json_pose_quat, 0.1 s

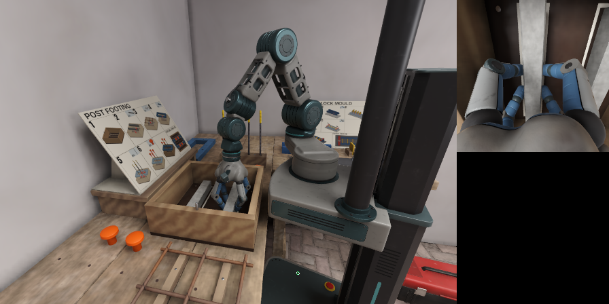R 293 150 38, -3 10 -99, 87 -48 -8, 46, tips 0 -33 156, 33 0 156, 0 33 157, -33 0 157. Base. Camera 3 673 470, 46 -81 -37, -87 -48 -3
{"arm": {"position": [0.293, 0.150, 0.038], "rotation": [0.051, -0.860, -0.508, -0.011], "gripper": 0.046, "thumb": [0.000, -0.033, 0.156], "index": [0.033, 0.000, 0.156], "middle": [0.000, 0.033, 0.157], "ring": [-0.033, 0.000, 0.157]}, "base": [0.000, 0.000, 0.000]}

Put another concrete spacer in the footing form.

{"arm": {"rotation": [0.048, -0.860, -0.508, -0.010], "gripper": 0.031, "thumb": [0.000, -0.022, 0.153], "index": [0.014, 0.000, 0.148], "middle": [-0.002, 0.014, 0.148], "ring": [-0.015, 0.000, 0.149]}}
